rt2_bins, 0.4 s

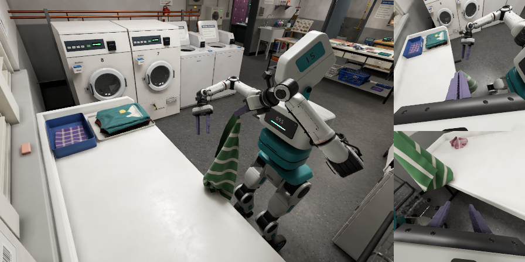R 414 -308 990, 30 69 -65, 59 -68 -44, 58. L 429 -9 1290, 8 -71 -70, -100 -4 -8, 3. Base. Camera 977 594 1731, -41 -71 -57, -89 46 6

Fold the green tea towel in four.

0 128 128 128 128 128 128 140 128 128 128 128 128 128 251 122 128 129
